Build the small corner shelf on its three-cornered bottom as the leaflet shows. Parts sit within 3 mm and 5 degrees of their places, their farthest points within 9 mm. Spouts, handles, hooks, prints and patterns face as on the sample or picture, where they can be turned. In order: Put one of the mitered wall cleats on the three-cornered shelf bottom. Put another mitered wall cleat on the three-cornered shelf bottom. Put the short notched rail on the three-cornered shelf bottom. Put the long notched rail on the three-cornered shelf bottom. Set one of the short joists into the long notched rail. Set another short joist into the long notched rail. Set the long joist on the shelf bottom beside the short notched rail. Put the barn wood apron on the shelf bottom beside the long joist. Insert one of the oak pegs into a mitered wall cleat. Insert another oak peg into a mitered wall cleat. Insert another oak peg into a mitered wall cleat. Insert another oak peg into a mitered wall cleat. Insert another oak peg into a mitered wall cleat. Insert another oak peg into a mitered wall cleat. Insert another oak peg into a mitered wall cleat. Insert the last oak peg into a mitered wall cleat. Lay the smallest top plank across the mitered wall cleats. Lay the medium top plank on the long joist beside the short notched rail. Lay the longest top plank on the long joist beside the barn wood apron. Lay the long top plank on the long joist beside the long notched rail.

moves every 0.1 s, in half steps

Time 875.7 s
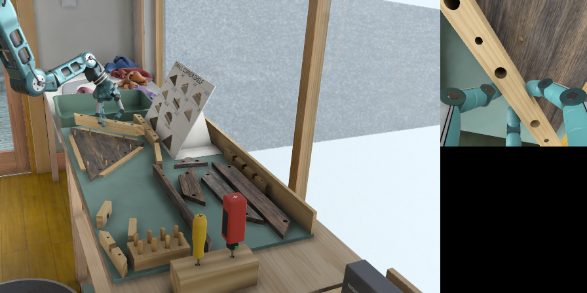C523 R398666679499600499401499485031t500477651i522513652m481511651e351611617

R498518501495502504500
R498528501496500501500
R498532501
R500530500
R500518500
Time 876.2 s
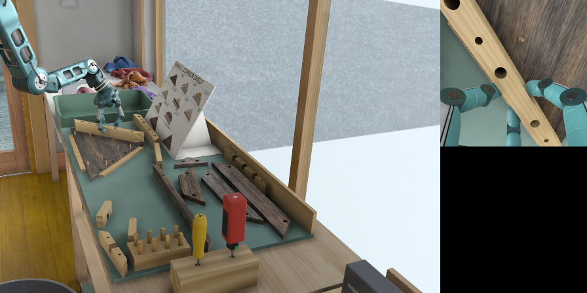C523 R398673679498600496401498485031t500477651i522513652m481511651e352610619

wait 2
Rt500504498
Rt500501499i493496497m503498498
Rt500496501i500500499m497502500
Rt500493501i504502500m493504501
Rt500492501i504503500m493504501
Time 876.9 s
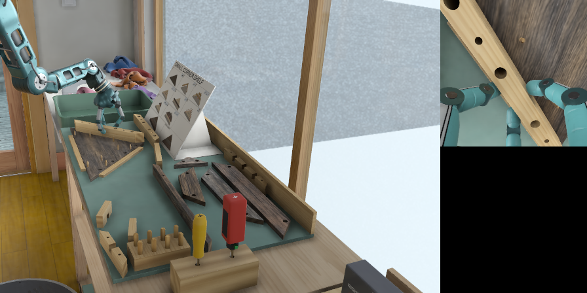C523 R398673679499600496401498485036t500474652i524514652m478513651e352610619

R500502500t500494501i504502500m493504501
R500498500t500498500i502501500m497502500
R500482500
R504464502
R526454510501494502500
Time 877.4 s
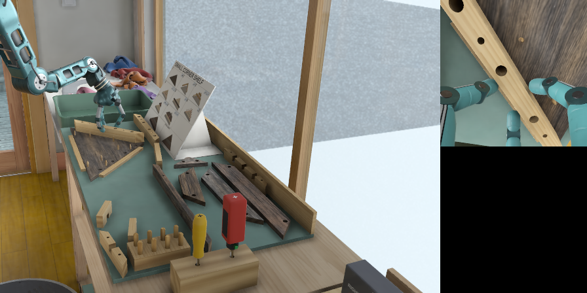C523 R398670679499600496401498485046t500469652i527516652m473516652e352610619

R553456519503488500500
R587476533503480500500
R612498541502476499500
R616510543503474498500
R605514539504476499500
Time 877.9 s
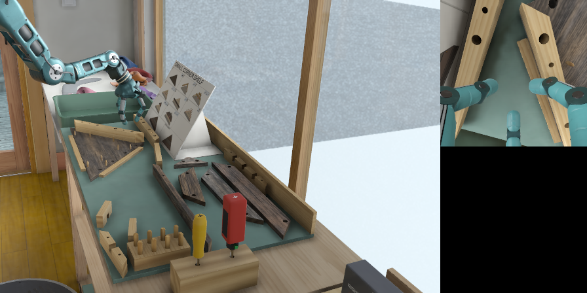C523 R420665687499600498405498469046t500469652i527516652m473516652e365603629

R578512528504482499500
R553504519503488498500
R525502509
hold
R500502500
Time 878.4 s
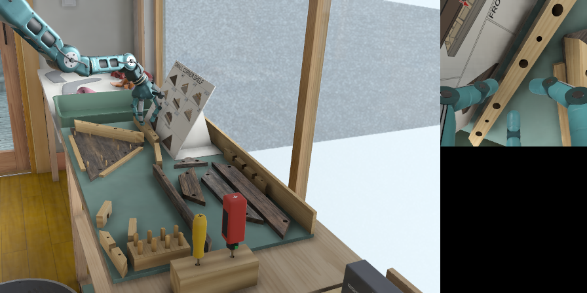C523 R432667691500600499409499460046t500469652i527516652m473516652e374595635

hold
hold
R501510502
R500522500
R500530500
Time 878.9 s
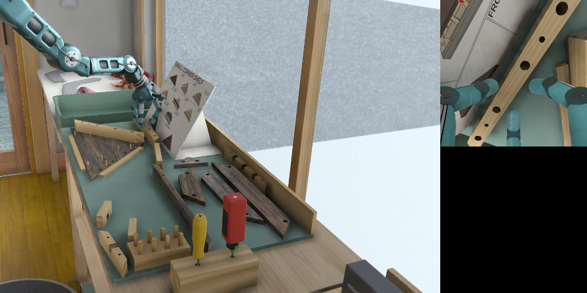C523 R432670691500600500408500460046t500469652i527516652m473516652e375594636

R502532499
R503528500502500499500
R500522500
R500512500
hold
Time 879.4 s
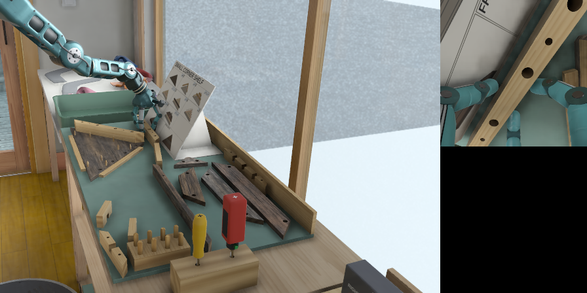C523 R432675692500600500409501460046t500469652i527516652m473516652e376592638

hold
Rt500502500i498499500m501499500
Rt500507500i493496500m506496500
Rt500511500i490494500m509495500
R500500500t500510500i491495500m509495500
Rt500500499i499499499m500500499
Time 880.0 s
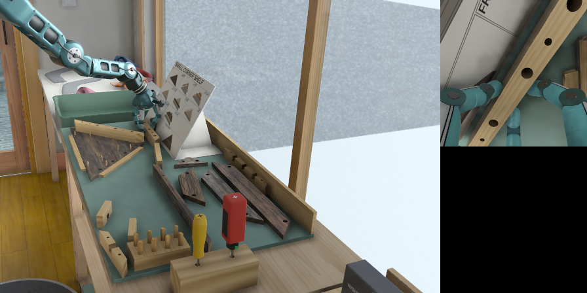C523 R432675692500600500408501460034t500475653i522513653m478513653e377592638

Rt500503497i495497496m504498497
Rt500507496i491495494m508495495
hold
Rt500509497i492495497
Rm506496498
